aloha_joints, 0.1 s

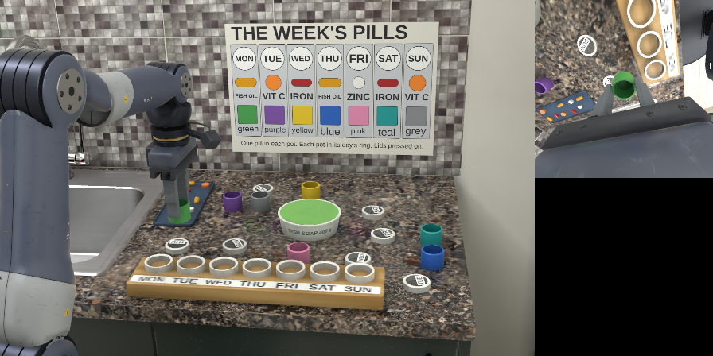R joints 8 24 75 0 80 -96, 505 -64 976, 1 0 -100, -100 4 -1, 39. Torso joints 383. Base. Camera -657 -502 1535, 90 21 -39, 21 -98 -4
[0.145, 0.416, 1.316, 0.000, 1.398, -1.677, 0.35, 0.383, 0.000, 0.000, 0.000]

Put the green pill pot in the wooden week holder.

[0.128, 0.306, 1.464, 0.001, 1.367, -1.660, 0.26, 0.383, 0.000, 0.000, 0.000]
